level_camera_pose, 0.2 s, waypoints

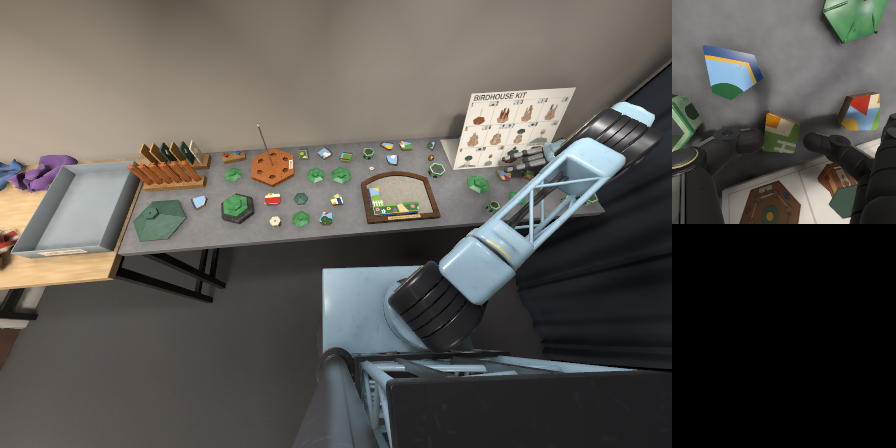R 857 784 650, -19 98 3, -96 -19 18, 43, tips 0 -34 158, 30 122 160, 0 32 160, -30 125 157. Base. Head -2 63. Camera 802, 0 89 45, 100 0 0
R714696413481598503404481518043t500500500i500500500m500500500r500500500 B500500500 E500500

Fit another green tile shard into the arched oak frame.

R714698413481598503404481518043i500504496m500499500 E501500
